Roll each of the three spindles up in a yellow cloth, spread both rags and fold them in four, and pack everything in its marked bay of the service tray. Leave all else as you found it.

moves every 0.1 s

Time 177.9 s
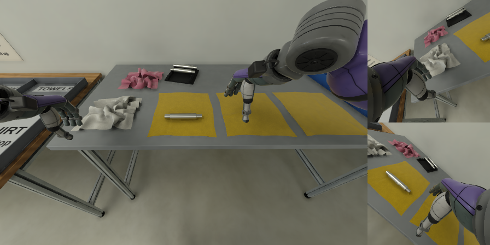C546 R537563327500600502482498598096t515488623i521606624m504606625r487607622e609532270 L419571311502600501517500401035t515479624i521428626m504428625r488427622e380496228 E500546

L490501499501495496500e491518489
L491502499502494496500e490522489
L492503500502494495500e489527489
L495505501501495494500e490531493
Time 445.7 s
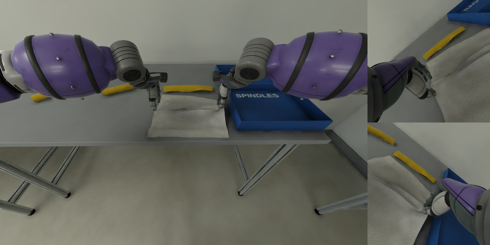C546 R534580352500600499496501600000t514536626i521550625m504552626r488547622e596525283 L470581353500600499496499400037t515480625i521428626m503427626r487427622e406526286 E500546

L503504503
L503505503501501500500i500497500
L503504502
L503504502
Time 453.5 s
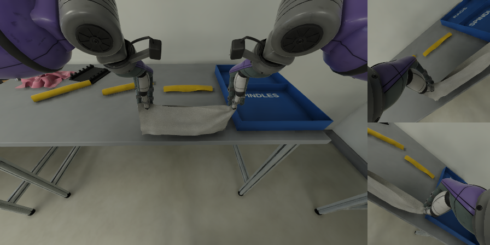C546 R534560325500600490497510599000t514536626i521550625m504552626r488547622e604514273 L472560325500600490495490401000t515464626i521450626m504449625r488453622e400515279 E500546

R500500476497500500500 L500500476497500500500
R501502476497500500500 L500503476497500500500e496497495
R500504476497500500500 L500504476497500500500e497496495
R500504481 L500503480
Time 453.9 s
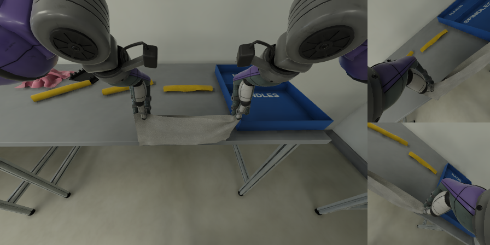C546 R534560314500599487497513599000t514536626i521550625m504552626r488547622e606514270 L472560314500599487495487401000t515464626i521450626m504449625r488453622e398513277 E500546

R500502487498500500500 L500502486498500501500
R500501493 L500501493
R500501497
hold
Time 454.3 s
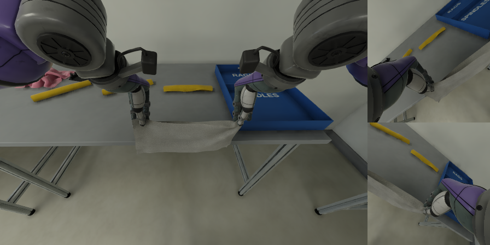C546 R534561311500599485497515599000t514536626i521550625m504552626r488547622e607514269 L472561310499599485495485401000t515464626i521450626m504449625r488453622e397513276 E500546

hold
hold
hold
hold
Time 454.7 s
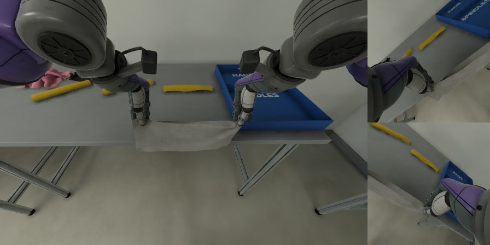C546 R534561310500599485497515599000t514536626i521550625m504552626r488547622e607515269 L472561311499599485495485401000t515464626i521450626m504449625r488453622e397513276 E500546

hold
hold
hold
hold
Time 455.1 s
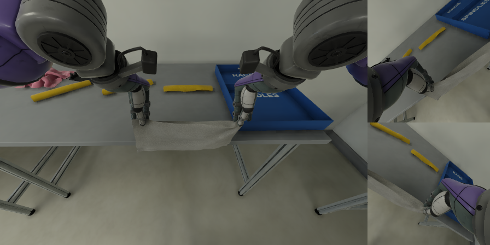C546 R534561311500599485497515599000t514536626i521550625m504552626r488547622e607515269 L472561311499599485495485401000t515464626i521450626m504449625r488453622e397513276 E500546

hold
hold
hold
hold
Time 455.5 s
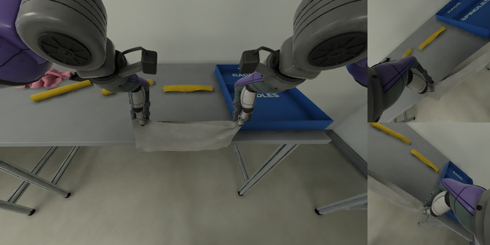C546 R534561311500599485497515599000t514536626i521550625m504552626r488547622e607515269 L472561311499599485495485401000t515464626i521450626m504449625r488453622e397513276 E500546

hold
hold
hold
hold
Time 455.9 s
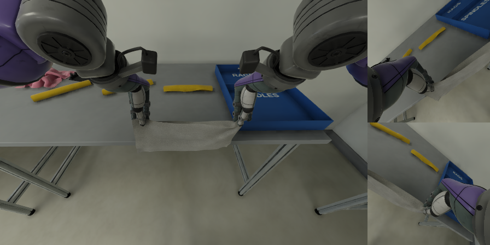C546 R534561311500599485497515599000t514536626i521550625m504552626r488547622e607515269 L472561311499599485495485401000t515464626i521450626m504449625r488453622e397513276 E500546

hold
hold
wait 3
R500504500 L500505500
R500510501 L500510500
